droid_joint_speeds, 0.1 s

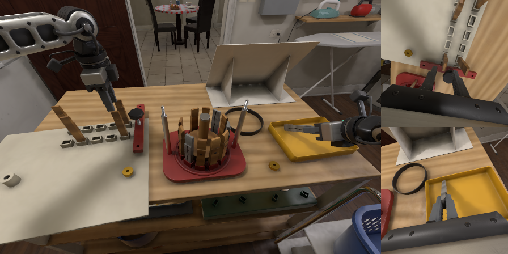R joints 83 76 -102 105 -119 30 30, 530 -349 89, 69 18 -70, 25 -97 0, 10. L joints 102 50 -100 85 -83 90 -39, 503 290 172, 0 0 -100, 96 28 0, 36. Torso joints 476. Base. Head 5 44. Camera 122 8 463, 71 7 -70, 10 -100 0

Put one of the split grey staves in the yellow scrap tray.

[-0.27, 0.09, -0.03, 0.09, -0.42, -0.22, 0.30, 0.93, 0.00, 0.01, 0.00, 0.01, 0.00, 0.00, 0.00, 0.67, 0.000, 0.000, 0.000, 0.00, 0.00, 0.00]
